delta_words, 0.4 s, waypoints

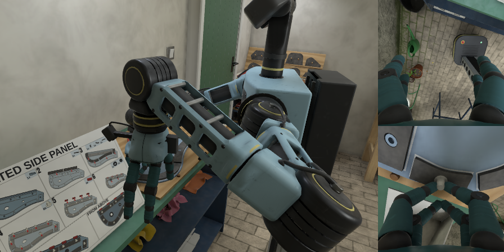R -176 579 888, 0 97 -25, 100 0 3, 5, tips 19 -11 129, 19 10 129, -19 6 131, -19 -5 131. L -58 321 437, 0 100 0, 22 0 98, 112, tips 19 66 131, 19 -66 131, -19 -66 131, -19 66 131. Base. Camera 1444, 2 38 92, 100 -5 0

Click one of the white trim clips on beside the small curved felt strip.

R up 2 away 1 tipaway 0 open 9t500496500i500504500m500504500r500496500 L left 2 away 1 tipaway 0 B500500500
